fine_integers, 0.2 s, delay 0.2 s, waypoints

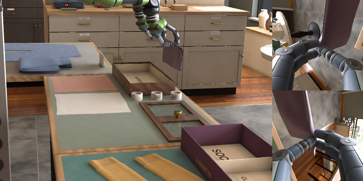R 701 12 209, 78 -7 -62, 61 -6 79, 0, tips 0 -11 143, 12 2 145, -12 2 145. L 719 226 202, 78 -7 -62, -62 6 -78, 0, tips 0 8 143, 12 -6 145, -12 -5 144. Base. Camera -121 -1893 545, 31 91 -27, 95 -31 2
70140,1171,20893,17491,15874,7773,0,0,-1099,14308,1152,195,14470,-1152,183,14483,71911,22631,20241,-16162,17753,-8534,0,0,821,14260,1151,-561,14481,-1152,-541,14436,0,0,0

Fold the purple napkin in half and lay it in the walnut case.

67928,842,15893,17507,15995,7693,0,0,-263,13970,1151,-341,14145,-1152,-565,14142,69699,22303,16241,-16198,17733,-8540,0,0,12,13905,1151,79,14219,-1152,114,14136,-9,-37,-1
